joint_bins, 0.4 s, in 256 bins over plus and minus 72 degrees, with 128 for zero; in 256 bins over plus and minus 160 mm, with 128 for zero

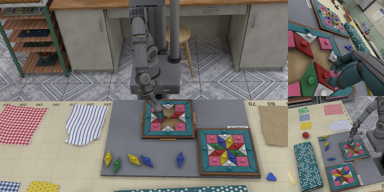R joints 44 7 45 133 57 18 -87, 428 74 59, 0 0 -100, 82 57 0, 19, tips 13 23 105, 20 55 106, 6 55 105. Torso joints 540. Base. Camera 1477 152 1270, -70 -9 -71, -6 100 -7

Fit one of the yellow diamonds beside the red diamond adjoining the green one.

117 142 106 105 95 130 162 60 128 128 128 128 128 128 128 128 128 128 128 128 128
